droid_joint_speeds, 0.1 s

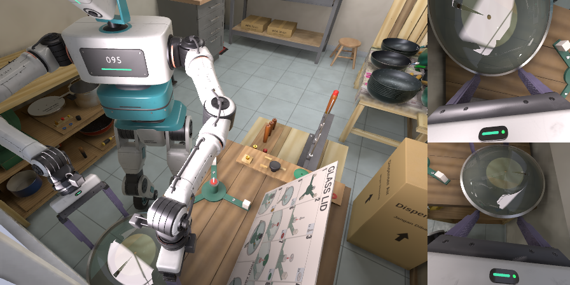R joints 83 25 -102 91 -105 43 -165, 544 22 35, 30 46 -84, 83 -55 0, 110. L joints 82 23 -85 44 82 -86 -74, 629 261 45, 1 2 -100, -100 8 0, 110. Torso joints 342. Base. Camera 834 355 716, -70 -4 -71, -5 100 0

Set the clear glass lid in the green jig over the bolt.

[0.11, 0.03, 0.05, 0.09, 0.06, 0.10, 0.03, 0.14, 0.08, 0.07, 0.03, 0.17, 0.00, -0.11, 0.09, 0.14, 0.000, 0.000, 0.000, 0.00]
